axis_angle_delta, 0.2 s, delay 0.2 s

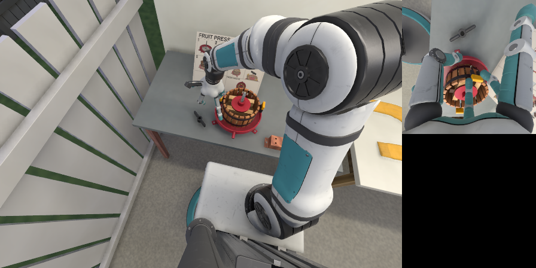R 484 278 206, 13 7 -99, 82 -57 7, 53, tips 0 -34 147, 107 -34 135, 20 28 147, -20 28 147, -113 -37 129. Base. Camera 0 202 843, 41 10 -91, 24 -97 0

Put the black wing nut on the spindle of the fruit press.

position: -1.1 3.1 -9.1; rotation: -0.24 0.66 -0.72 8.6; index: 0.4 -0.1 -0.4; middle: 0.0 0.0 0.0; ring: 0.0 0.0 0.0; little: 0.0 0.0 0.0
base: 0.0 0.0 0.0
